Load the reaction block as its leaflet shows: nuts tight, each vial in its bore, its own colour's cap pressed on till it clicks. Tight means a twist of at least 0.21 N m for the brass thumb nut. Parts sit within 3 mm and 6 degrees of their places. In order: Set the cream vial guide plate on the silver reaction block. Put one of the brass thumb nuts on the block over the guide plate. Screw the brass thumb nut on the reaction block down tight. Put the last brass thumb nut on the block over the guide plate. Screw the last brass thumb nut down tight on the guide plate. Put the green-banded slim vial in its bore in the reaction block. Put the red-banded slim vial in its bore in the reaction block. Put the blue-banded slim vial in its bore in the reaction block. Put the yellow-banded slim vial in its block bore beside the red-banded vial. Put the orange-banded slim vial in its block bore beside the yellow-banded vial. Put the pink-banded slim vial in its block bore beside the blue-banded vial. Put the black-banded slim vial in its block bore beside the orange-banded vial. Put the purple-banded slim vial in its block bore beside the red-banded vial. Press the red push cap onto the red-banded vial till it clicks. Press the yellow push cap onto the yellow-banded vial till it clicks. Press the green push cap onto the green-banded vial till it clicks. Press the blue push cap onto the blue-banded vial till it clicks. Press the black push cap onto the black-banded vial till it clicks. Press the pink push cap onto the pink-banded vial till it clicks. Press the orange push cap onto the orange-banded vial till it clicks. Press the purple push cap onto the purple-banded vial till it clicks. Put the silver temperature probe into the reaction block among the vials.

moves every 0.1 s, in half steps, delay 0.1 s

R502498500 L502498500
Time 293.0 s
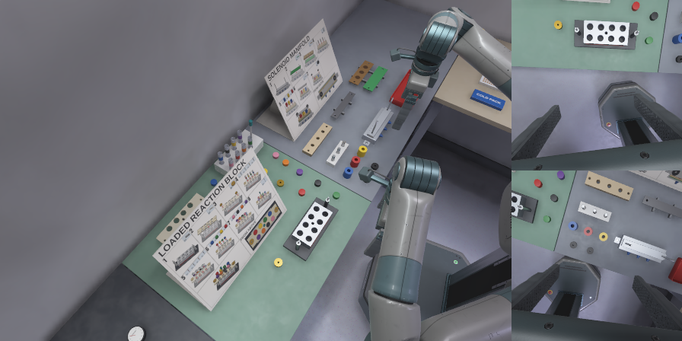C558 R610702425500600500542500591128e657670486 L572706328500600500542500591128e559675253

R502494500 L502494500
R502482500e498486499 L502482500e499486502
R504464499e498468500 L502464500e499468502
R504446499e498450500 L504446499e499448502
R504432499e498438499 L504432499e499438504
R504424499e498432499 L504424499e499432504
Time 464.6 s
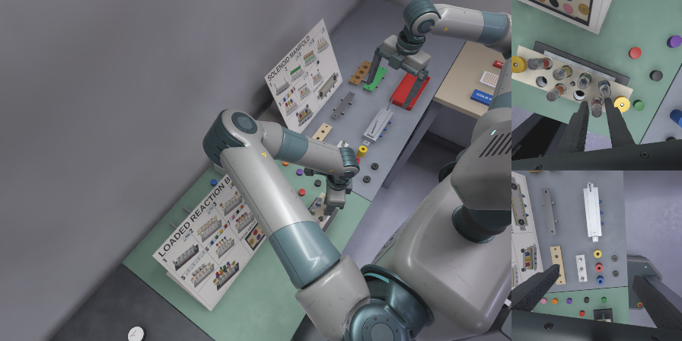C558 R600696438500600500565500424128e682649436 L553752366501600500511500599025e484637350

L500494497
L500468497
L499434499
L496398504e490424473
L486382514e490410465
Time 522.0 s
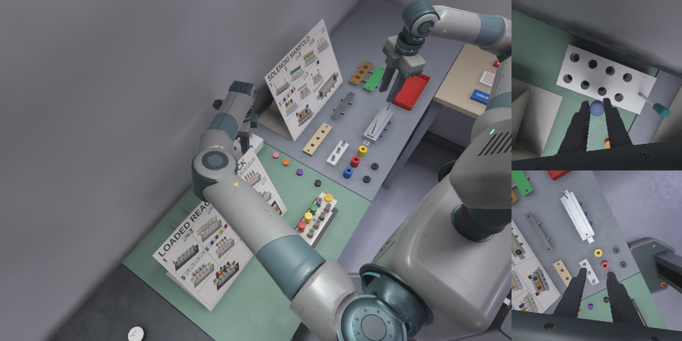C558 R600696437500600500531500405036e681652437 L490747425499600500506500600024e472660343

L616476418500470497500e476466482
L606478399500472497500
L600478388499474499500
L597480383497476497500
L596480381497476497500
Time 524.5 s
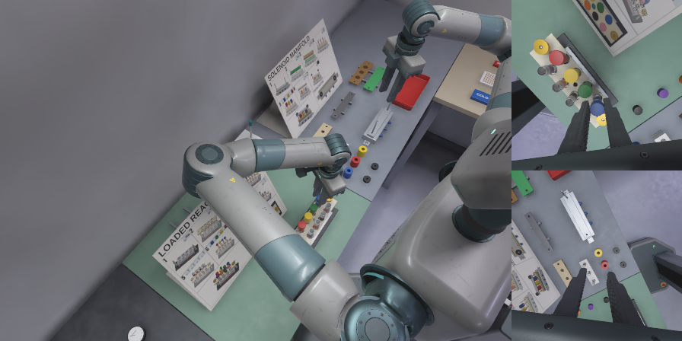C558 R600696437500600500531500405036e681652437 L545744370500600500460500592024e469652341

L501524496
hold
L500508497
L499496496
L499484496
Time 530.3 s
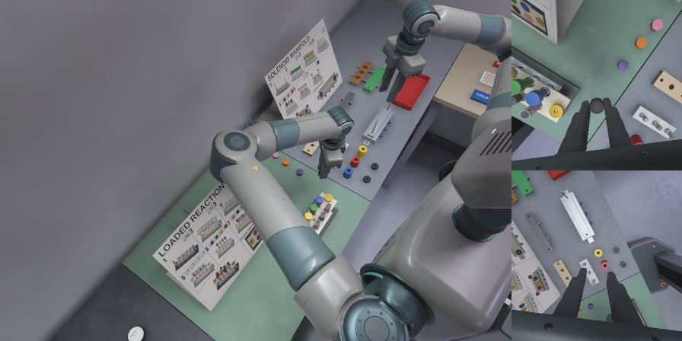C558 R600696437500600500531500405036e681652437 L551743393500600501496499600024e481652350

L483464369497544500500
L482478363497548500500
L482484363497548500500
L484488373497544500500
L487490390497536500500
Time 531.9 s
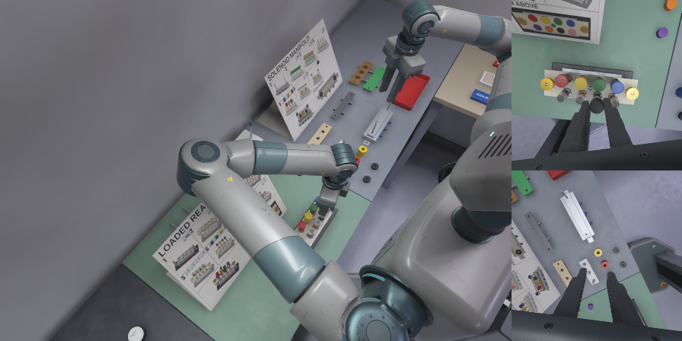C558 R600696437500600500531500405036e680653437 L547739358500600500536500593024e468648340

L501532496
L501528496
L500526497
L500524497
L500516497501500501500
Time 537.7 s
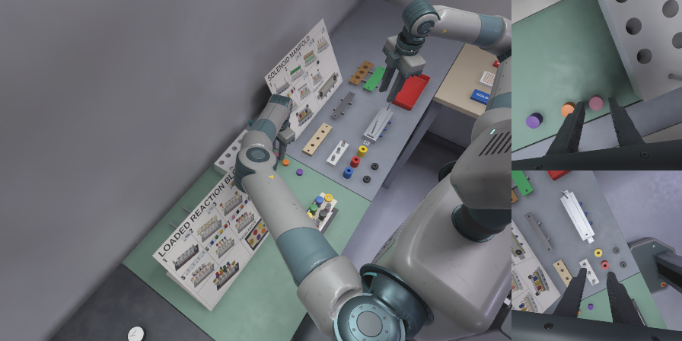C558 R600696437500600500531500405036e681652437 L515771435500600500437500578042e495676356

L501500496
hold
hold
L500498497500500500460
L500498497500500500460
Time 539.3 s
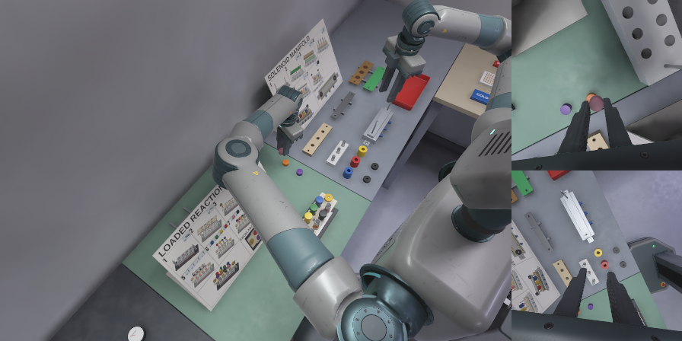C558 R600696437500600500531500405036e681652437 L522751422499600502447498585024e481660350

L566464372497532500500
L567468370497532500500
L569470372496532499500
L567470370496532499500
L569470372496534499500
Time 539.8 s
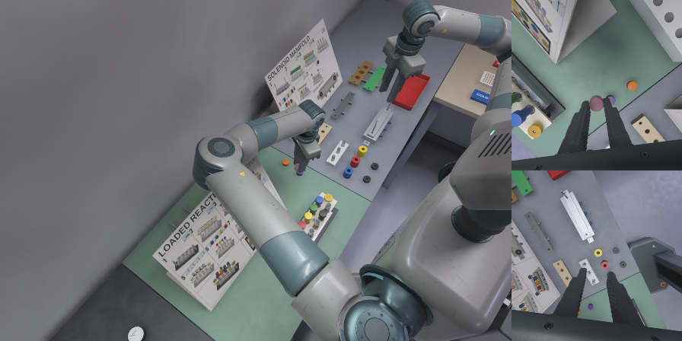C558 R600696437500600500531500405036e681653437 L535744398499600501466499594024e474651345

L567470370499534499500
L569470372499534499500
L567470373499532499500
L563472380497530500500
L556476393497526500500e519480512
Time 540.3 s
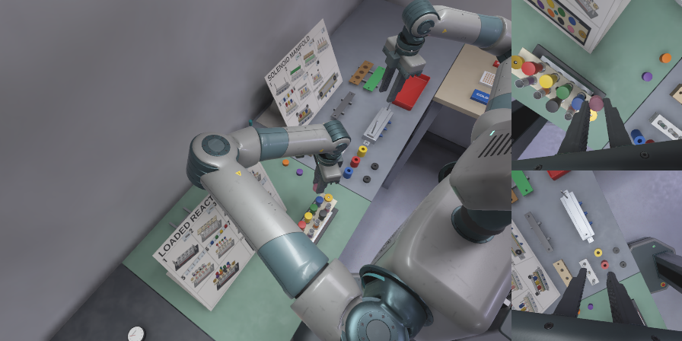C558 R600696437500600500531500405036e681653437 L547739375500600501487499599024e473646344

L540484424497518500500
hold
hold
L503498491500502500500
hold
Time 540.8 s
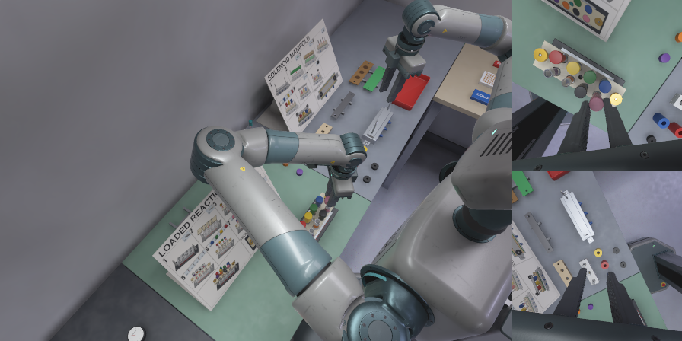C558 R600696437500600500531500405036e681652437 L552737366500600500495500600024e475644345

hold
L508514497
L513528498501500499500
L513536498
L507534498
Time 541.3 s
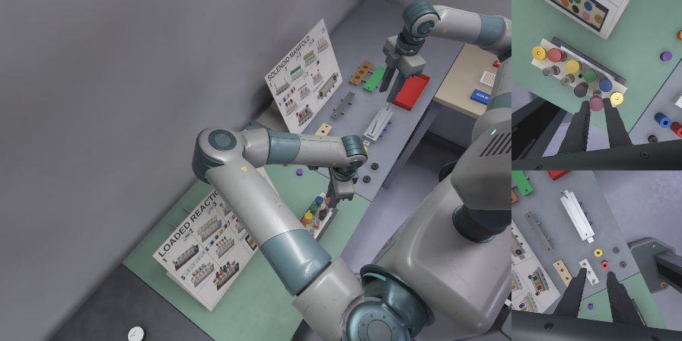C558 R600696437500600500531500405036e681652437 L554740366500600500495500600024e476646346

L504530496
L501528496
L500526497
L500526497
hold
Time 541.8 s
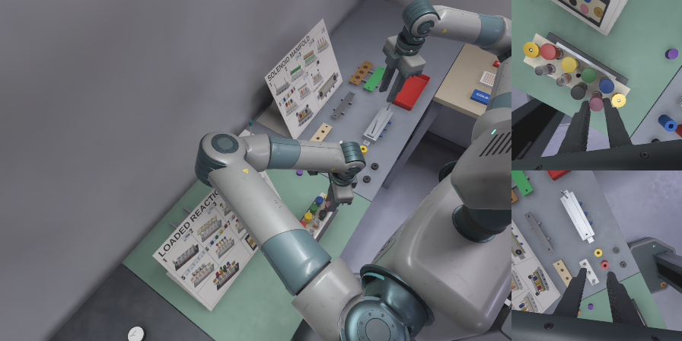C558 R600696437500600500531500405036e681652437 L554746366500600501495499600024e476651347

hold
L499496496
L499484496
L499482496
hold
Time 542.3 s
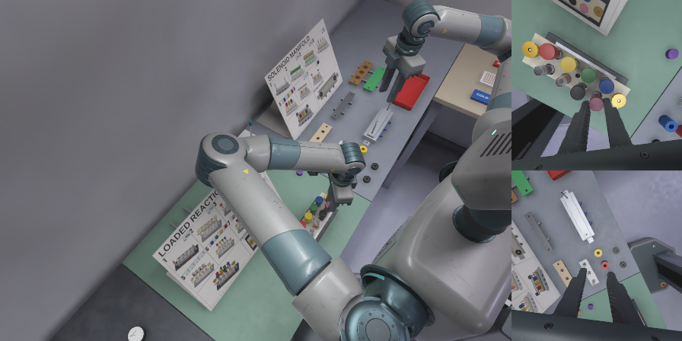C558 R599696438500600500531500405036e681652437 L554745366500600501495499600024e476650347

L500490497
hold
hold
L500498497
L500500497
L500506497
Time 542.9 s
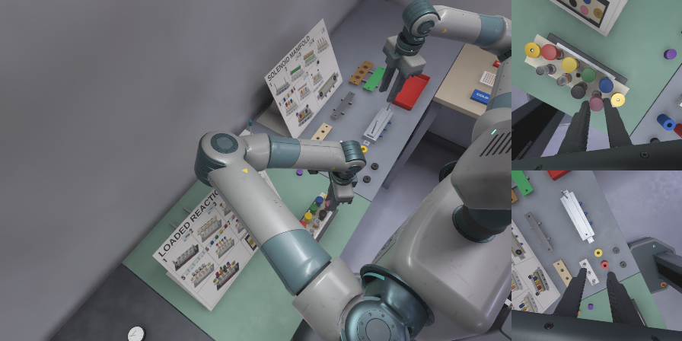C558 R600696437500600500531500405036e681652437 L554744366500600501495499600024e476650347

L500514497
hold
L500508497500500500514
L500502497500500500505
L500496497
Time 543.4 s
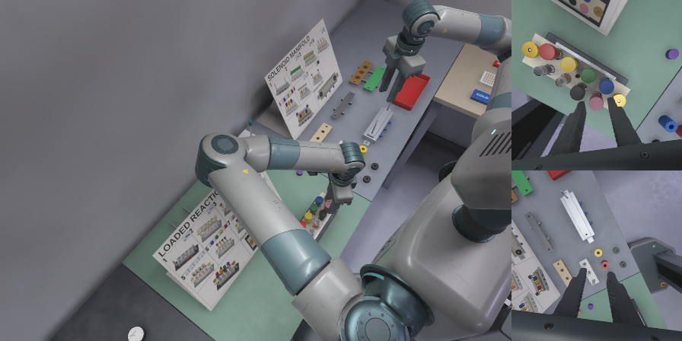C558 R600696437500600500531500405036e681652437 L554746366500600500495500600034e476651347

L496472504500498500500
L490444516500492500500e496456493
L475430543500480500500
L464430568500468500504
L452448593500460500500
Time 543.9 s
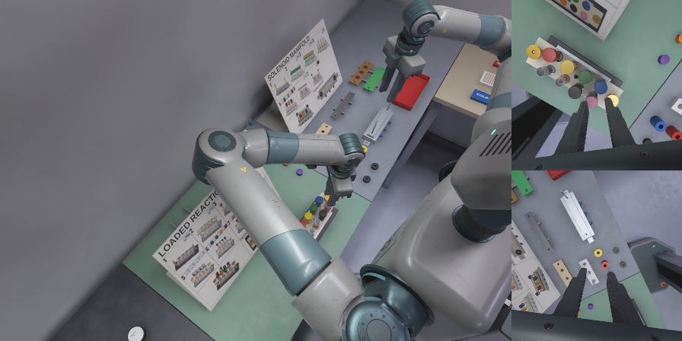C558 R600696437500600500531500405036e681652437 L551737371500600500487500599033e474644345

L446468604500454500500
L441484610500452500500
L441492610500450500504
L441496610503452500500
L442498611503452500500
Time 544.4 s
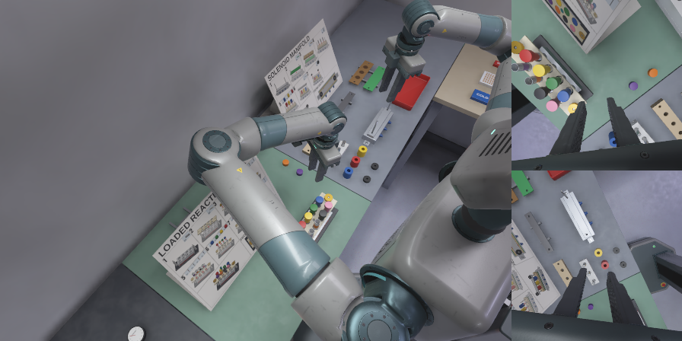C558 R600696437500600500531500405036e681652437 L540733392500600499457501590037e474644344

L439498611503452500500
L439500611501450501504
L439512611501450501500
L444528607501452501500
L450560594501458501500
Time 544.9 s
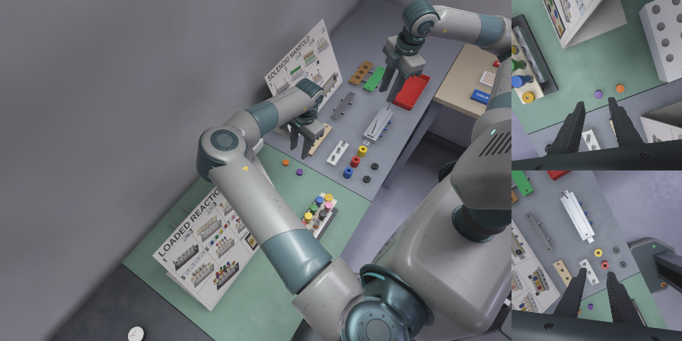C558 R600696437500600500531500405036e681652437 L529735414501600499430501571041e478648348

L460588576503466503500
L472616548504478501500
L486628526504488501504
L494620509e528576514
L499602501501500501497
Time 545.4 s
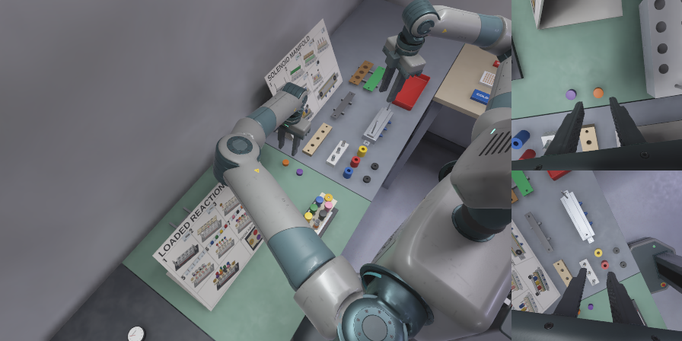C558 R600696437500600500531500405036e681652437 L524755425501600499420501560045e485663352

L500568497501500501500
hold
hold
hold
hold
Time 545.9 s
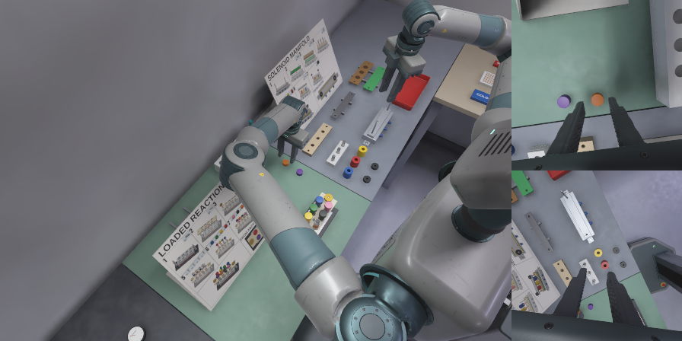C558 R600696437500600500531500405036e681652437 L523764425500600500420500559042e487668353

L500498497
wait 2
L497514494
L496530493
L494542492
L496542496
L499532496
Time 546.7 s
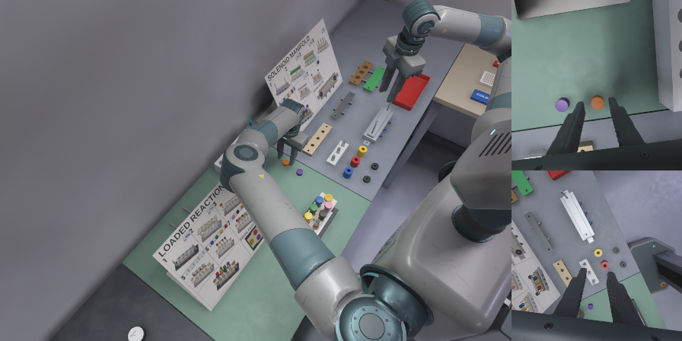C558 R600696437500600500531500405036e681652437 L523768424500600500420500560042e487671353

hold
hold
hold
hold
L500498497503500500460
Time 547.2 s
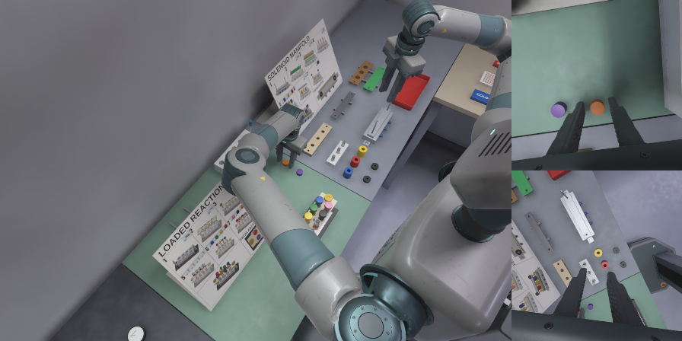C558 R600696437500600500531500405036e681652437 L523772424500600500420500560042e488673353

L500498497501500499460
L500498497500500500469
L500498497500500500500
L500492497
L500468497
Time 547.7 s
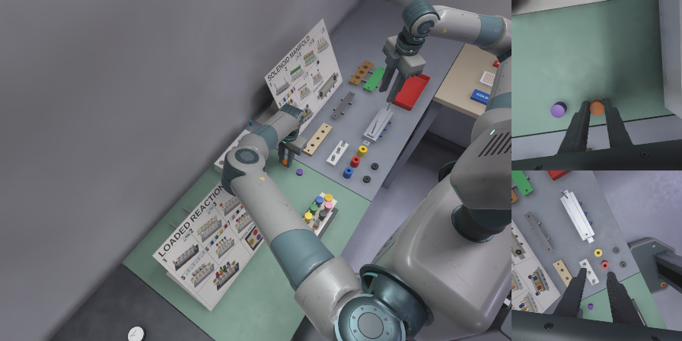C558 R600696437500600500531500405036e681652437 L523772424500600500420500560024e488673353

L500436494
L503400486500498500500
L507378473500494500500
L513378446500486500500
L520392416499478499500
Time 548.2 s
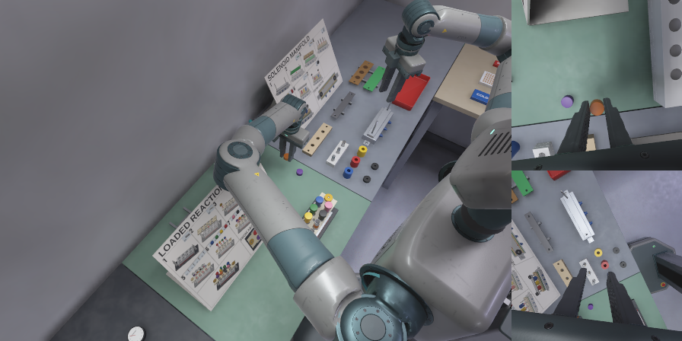C558 R600696437500600500531500405036e681652437 L523755421500600501418499557024e482661351

L527420389499470499500
L532444369499464499500
L535464358497462500500
L537474352497460500500
L537478352497460500500e458464462
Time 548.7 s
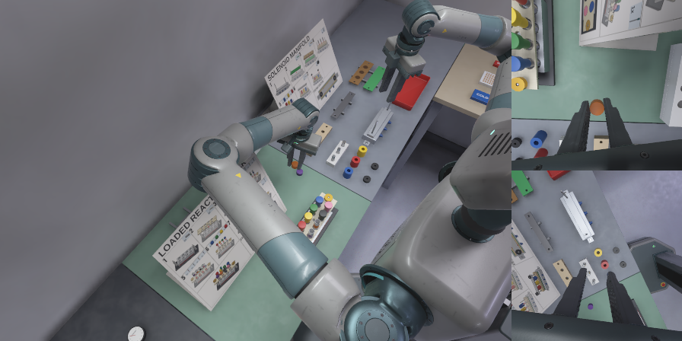C558 R600696437500600500531500405036e681652437 L529743398499600502407499538024e470649342

L537480350497458497500e468468467
L537480350499458499500e471470469
L537482350497458497500
L537482350499460499500
L537482352497460500500
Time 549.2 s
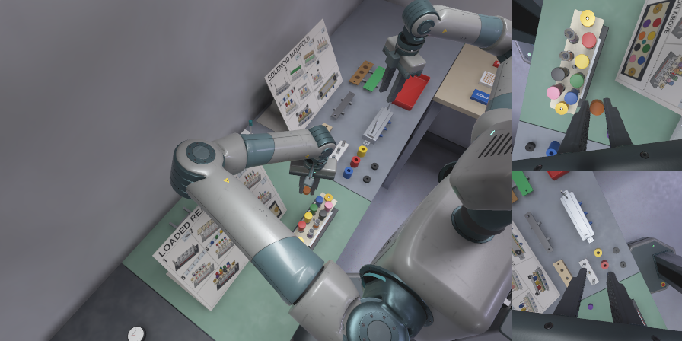C558 R600696437500600500531500405036e681653437 L537739371500600502401500511024e464643336

L535484361497462500500
L532484378497466500500e493496496
L523490413499476499500e499498499
L513494449
hold
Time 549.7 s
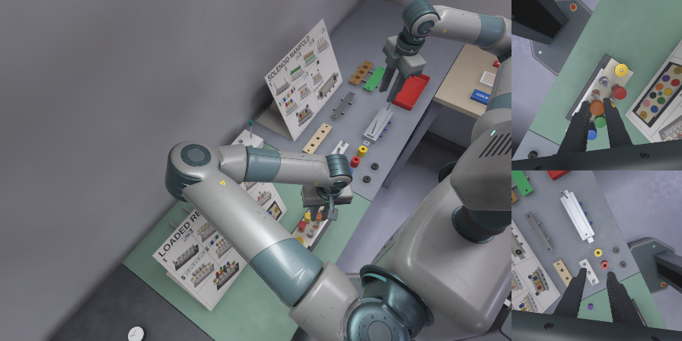C558 R600696437500600500531500405036e681652437 L542737350500600501400500491024e463642335

hold
hold
hold
L500514503
L500528508
L499536510
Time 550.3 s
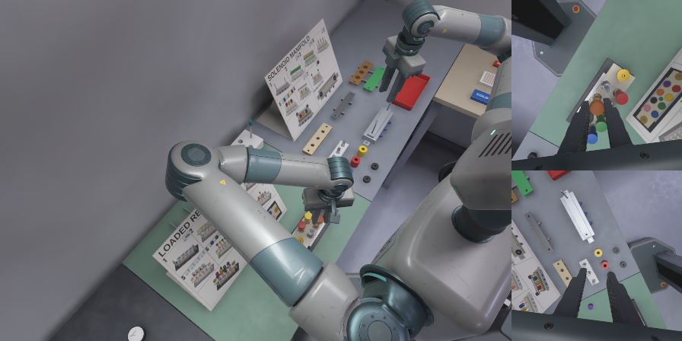C558 R600696437500600500531500405036e681652437 L542738349500600501400500490024e463644335

L500534506500500500500
L500530503
L501530499
L500528497
L500524497
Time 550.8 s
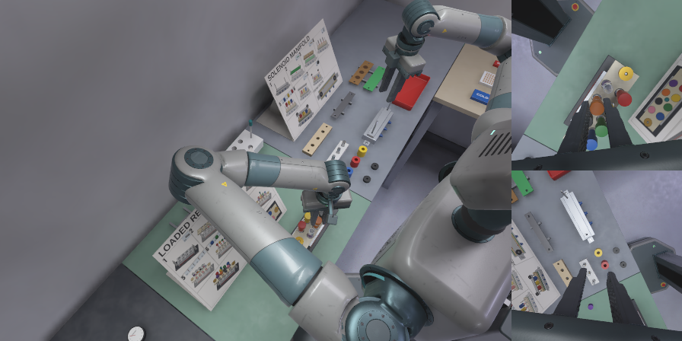C558 R600696437500600500531500405036e681652437 L542744351500600500400500490024e464650336

L500516497
L500510497
L499496496
L499484496
L499482496e501482499
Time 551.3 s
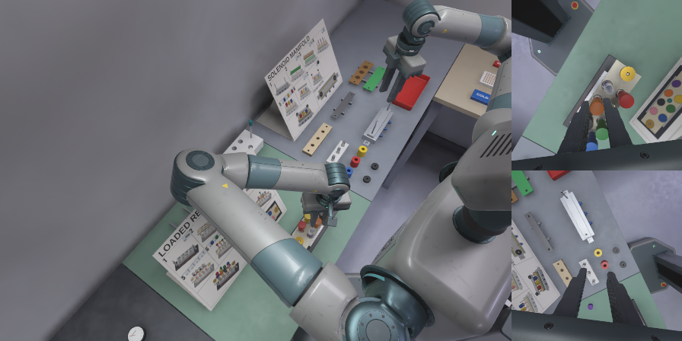C558 R600696437500600500531500405036e681652437 L542746351500600501400500490024e464650336

hold
hold
hold
hold
hold
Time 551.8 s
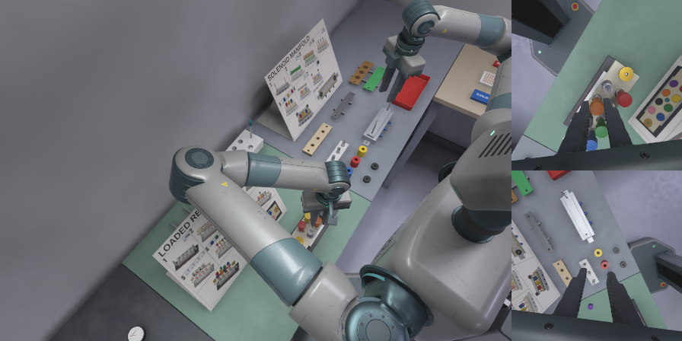C558 R600696437500600500531500405036e681653437 L542744351500600500400500490024e464648336

L500506497
L500514497
L500514497
L500508497500500500515
L500502497500500500504
hold
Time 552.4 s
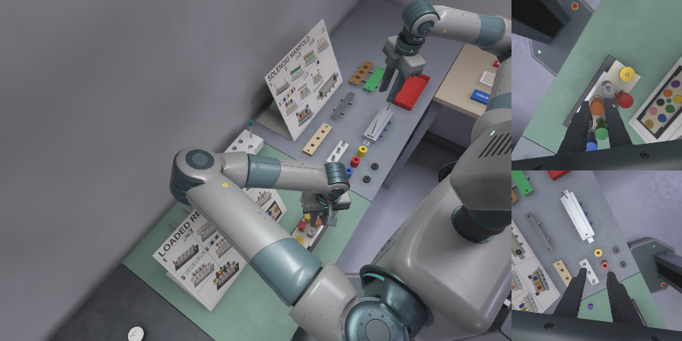C558 R600696437500600500531500405036e681653437 L542746351500600500400500490040e464650336

hold
L500494497
L500470500500502500500
L499442510500504500503
L496428544500516500500
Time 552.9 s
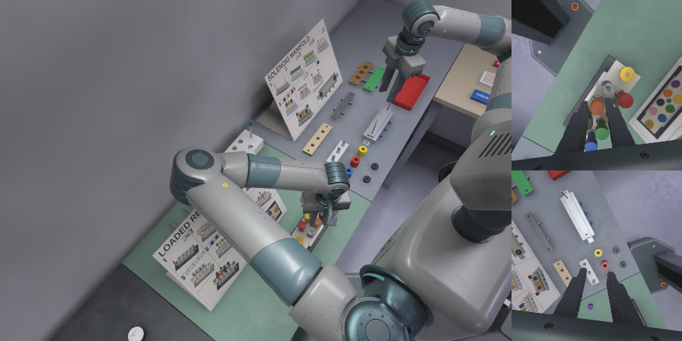C558 R600696437500600500531500405036e681653437 L542744351500600500400500491028e464647336

L491430581500528500504e514438503
L489450615500538500500
L486470635500546500503
L487486646500548500500
L484494649500550500500
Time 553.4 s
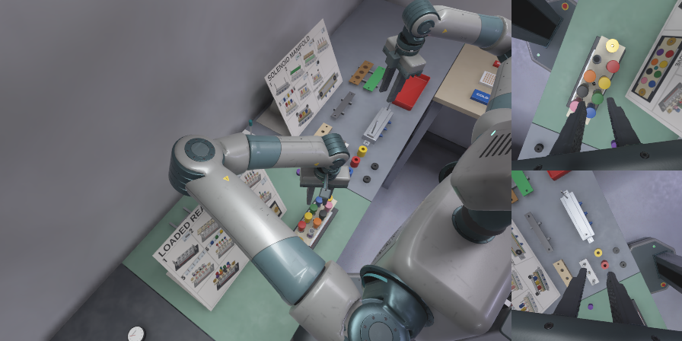C558 R600696437500600500531500405036e681652437 L540733369500600500401500512036e467640338

L485498650501552499500
L485498650503552500505
L485502650503552500500
L485512644503550500500
L488546622503542500500
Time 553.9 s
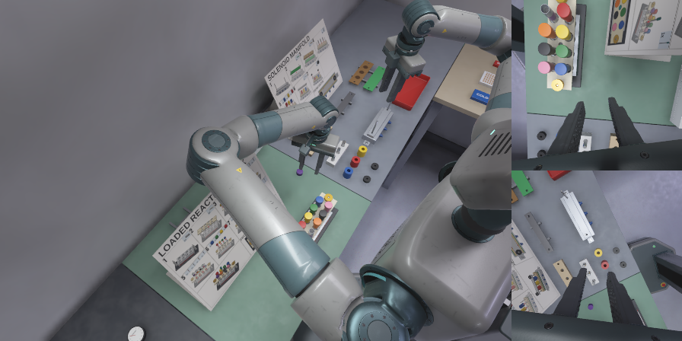C558 R600696437500600500531500405036e681652437 L537733399500600499410501544041e476645346

L489582592503532500500
L492618554
L495636526504510501500
L499632507
L500616500e521574507
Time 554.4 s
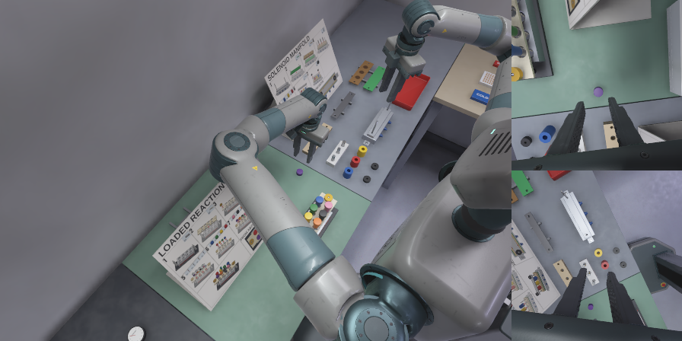C558 R600696437500600500531500405036e681652437 L536751414500600499419501559041e484660352

L503578497e517548505
hold
L500516497
L500504497
hold
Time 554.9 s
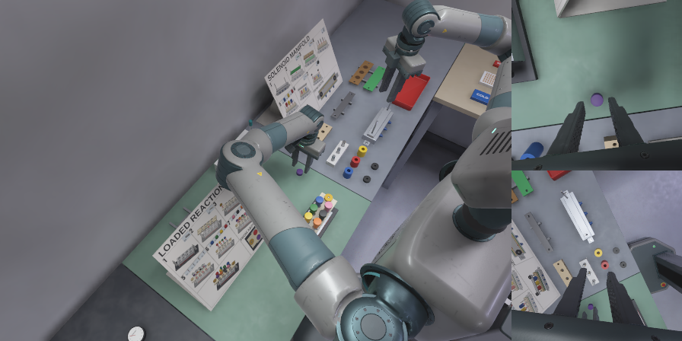C558 R600696437500600500531500405036e681652437 L536764414500600500420500560041e485666352

hold
L498514493
L496530490
L496542490
L496542493
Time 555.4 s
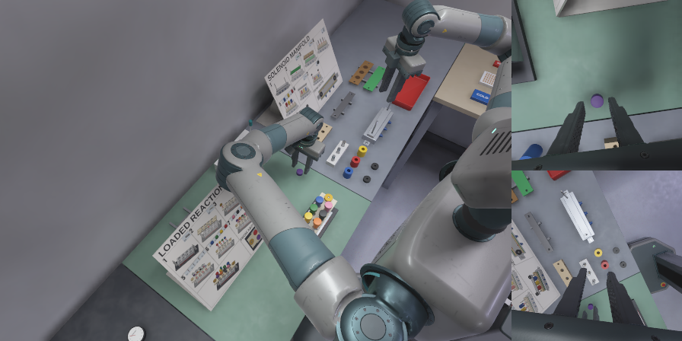C558 R600696437500600500531500405036e681652437 L536767413500600500420500560041e485668352

L497530497
L500516497
L500506497
hold
hold
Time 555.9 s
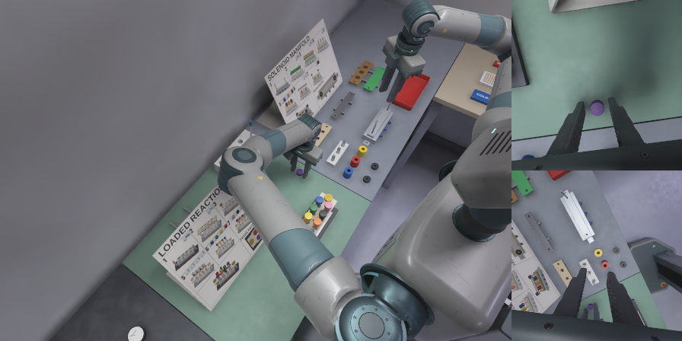C558 R600696437500600500531500405036e681652437 L535772413500600500420500560041e486671352

hold
L500498497500500500460
hold
hold
hold
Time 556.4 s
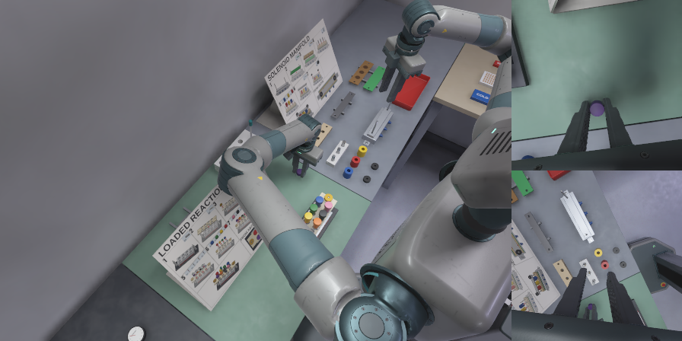C558 R600696437500600500531500405036e681652437 L535772413500600500420500560024e486671352

L500492497
L500468497
L500436497
L500400494
L500376489500498500500
L501366470500492500500
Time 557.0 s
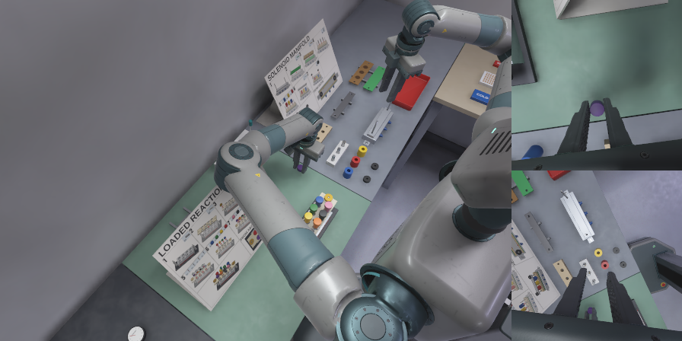C558 R600696437500600500531500405036e681652437 L535760413500600501420499559024e483663351

L502372446499484499500
L502396415499476499500
L503424385497468500500e444434457
L502452366497462500500e443448453
L502472354497458500500e444460451
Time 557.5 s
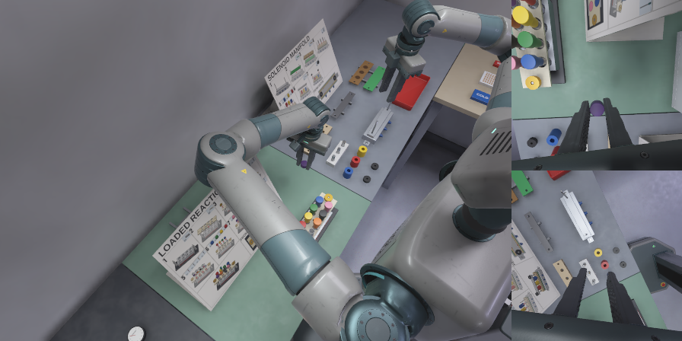C558 R600696437500600500531500405036e681652437 L536740398500600501411499546024e473648345

L502484349497456500500e447472451
L503490347497456500500e453478454
L505492346497456500500
L505492346499456499500
L505492346499456499500
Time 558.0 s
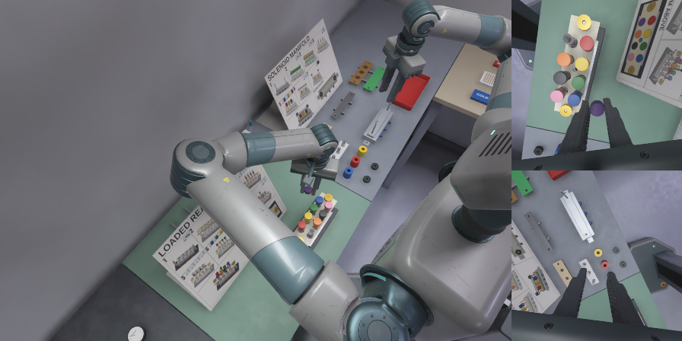C558 R600696437500600500531500405036e681652437 L536738369500600501402499519024e464643335

L503494347499456499500
L504494359497460500500
L504494375497464500500e478504476
L502496412497474500500e487502485
hold
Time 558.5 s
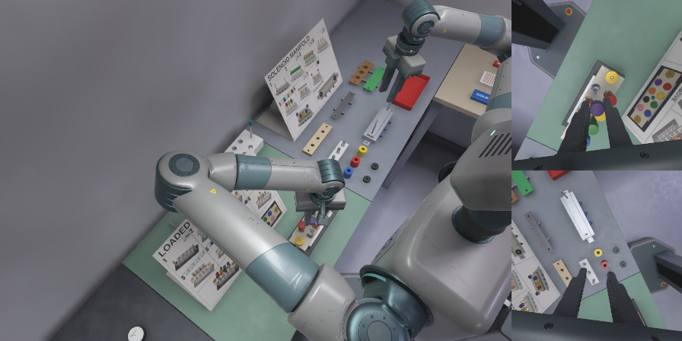C558 R600696437500600500531500405036e681652437 L537737344500600501400500493024e458643329

hold
hold
hold
hold
L501514499
L501530501
